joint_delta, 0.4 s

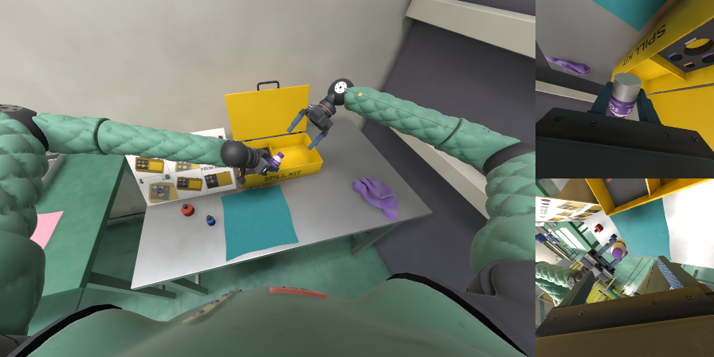R joints 64 56 -68 107 -58 77 -136, 672 -186 298, -35 66 -66, -13 -74 -66, 110. L joints 84 37 -108 126 -143 40 -128, 622 -71 210, 36 -62 -70, 87 50 0, 41. Torso joints 801. Base. Head -5 52. Camera 140 -9 752, 61 -5 -79, -9 -100 0

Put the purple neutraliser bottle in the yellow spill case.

R527482471495502499498500 L500500500501500500500493 B500500500
